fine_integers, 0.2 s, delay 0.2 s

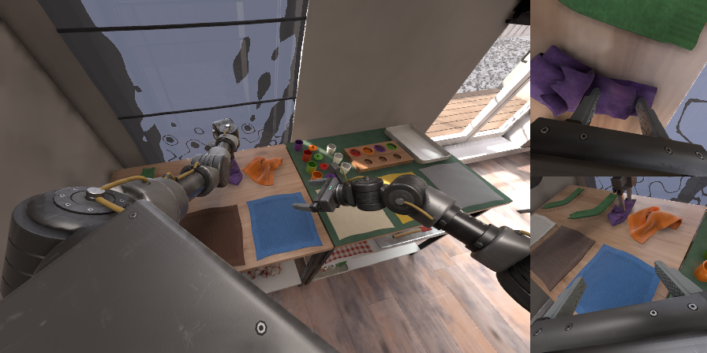R 510 147 889, 0 79 -62, 100 0 0, 110. L 583 582 737, 0 0 -100, 63 78 0, 58. Base. Head 34 49. Camera 115 44 1420, 54 37 -75, 56 -83 0
50962,14730,88923,-16806,-16769,-8189,11000,58298,58222,73665,-10423,-29625,-37,5756,0,0,0,5988,8514

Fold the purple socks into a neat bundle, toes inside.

50977,14742,88917,-16806,-16770,-8188,11000,58496,58451,73627,-10409,-29632,-47,6493,-1,0,0,5972,8511
